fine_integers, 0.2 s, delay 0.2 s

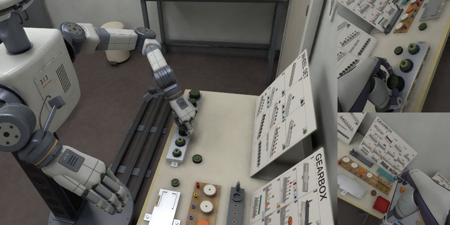R 458 -362 336, 0 0 -100, 100 0 0, 96, tips 15 -12 123, 21 106 124, 4 106 125, -13 107 122, -28 104 102. L 513 133 34, 1 -1 -100, -82 58 -1, 18, tips 16 -24 106, 20 -69 107, 7 -45 63, -10 -43 56, -22 -42 51. Base. Camera 747 -654 872, -26 70 -67, 96 26 -9
45800,-36247,33623,22204,22216,32,9600,1495,-1202,12307,2112,10563,12425,395,10631,12533,-1255,10666,12163,-2814,10435,10223,51303,13326,3436,-14416,27857,-171,1830,1597,-2356,10554,2049,-6897,10709,655,-4475,6251,-992,-4306,5609,-2178,-4163,5060,0,0,0

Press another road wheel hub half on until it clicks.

45973,-36213,33564,22212,22222,6,9600,1492,-1200,12307,2113,10562,12425,393,10631,12533,-1256,10666,12164,-2815,10434,10224,51191,13456,3450,-14461,27927,14,2103,1587,-2064,10581,2045,-7140,10717,653,-4477,6241,-1003,-4323,5597,-2148,-4163,5047,0,-4,0
